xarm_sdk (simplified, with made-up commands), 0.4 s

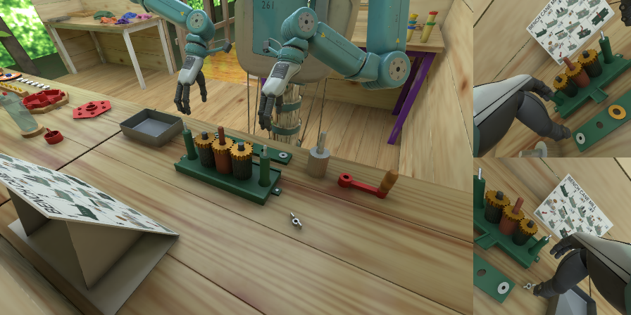R 411 -155 154, 0 0 -100, 100 1 0, 73, tips 15 3 125, 21 90 125, 4 90 126. L 398 100 161, 0 0 -100, -100 0 0, 72, tips 15 -3 125, 21 -90 125, 4 -90 126. Base. Camera 905 312 484, -64 -42 -64, -51 86 -7
right.set_servo_cartesian([410.9, -154.8, 154.0, 179.9, -0.2, 90.4])
right.set_gripper_position(643)
right.move_thumb(15.1, 2.6, 124.7)
right.move_index(21.2, 90.1, 125.4)
right.move_middle(4.1, 90.3, 125.6)
left.set_servo_cartesian([397.9, 99.7, 161.3, -180.0, -0.1, -89.7])
left.set_gripper_position(641)
left.move_thumb(14.9, -2.7, 124.6)
left.move_index(21.3, -90.1, 125.4)
left.move_middle(4.2, -90.2, 125.6)
base.move(0.0, 0.0, 0.0)

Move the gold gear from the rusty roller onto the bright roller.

right.set_servo_cartesian([469.2, -204.2, 188.1, 179.9, -0.2, 90.3])
right.set_gripper_position(635)
right.move_thumb(15.1, 3.7, 124.7)
right.move_index(21.1, 90.3, 125.4)
right.move_middle(4.1, 89.8, 125.6)
left.set_servo_cartesian([469.2, 35.8, 177.2, -180.0, -0.1, -89.7])
left.set_gripper_position(640)
left.move_thumb(15.0, -3.4, 124.5)
left.move_index(21.3, -89.8, 125.5)
left.move_middle(4.2, -90.0, 125.6)
base.move(-0.1, 0.1, 0.0)
